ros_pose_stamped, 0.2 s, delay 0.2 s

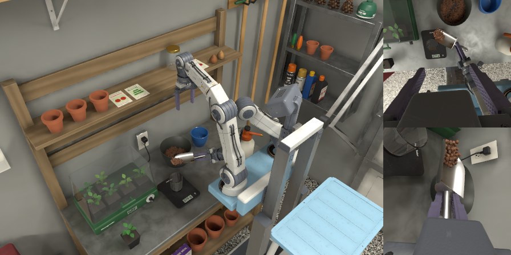R 605 132 176, 78 31 -54, 61 -22 76, 17. L 635 185 567, 0 0 -100, 0 -100 0, 80. Camera -365 992 1521, 58 -49 -65, -65 -76 0
right_pose: {position: {x: 0.6046, y: 0.1317, z: 0.1761}, orientation: {x: 0.641, y: 0.598, z: 0.447, w: 0.177}}
right_gripper: {position: 0.0167}
left_pose: {position: {x: 0.6354, y: 0.1850, z: 0.5669}, orientation: {x: 1.000, y: 0.000, z: 0.000, w: 0.000}}
left_gripper: {position: 0.0800}

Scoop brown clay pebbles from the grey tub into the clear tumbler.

right_pose: {position: {x: 0.5500, y: 0.1631, z: 0.1908}, orientation: {x: 0.656, y: 0.651, z: 0.365, w: 0.114}}
right_gripper: {position: 0.0000}
left_pose: {position: {x: 0.6352, y: 0.1849, z: 0.5671}, orientation: {x: 1.000, y: 0.000, z: 0.000, w: 0.000}}
